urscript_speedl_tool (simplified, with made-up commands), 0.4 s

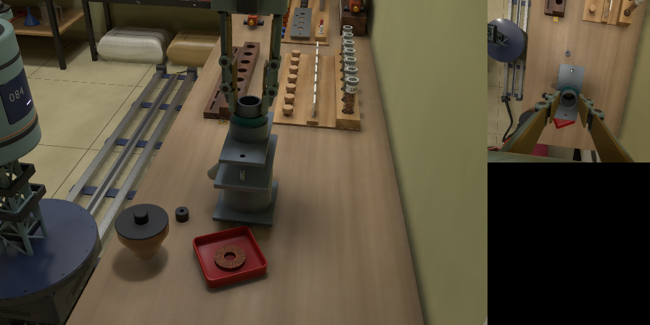R 15 393 768, 0 100 0, 99 0 -14, 45. Camera 637, 1 57 82, 100 -1 0

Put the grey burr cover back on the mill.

speedl(in_tool([0.000, 0.001, 0.062, 0.00, 0.00, 0.00]), a=5)
rq_move(204)
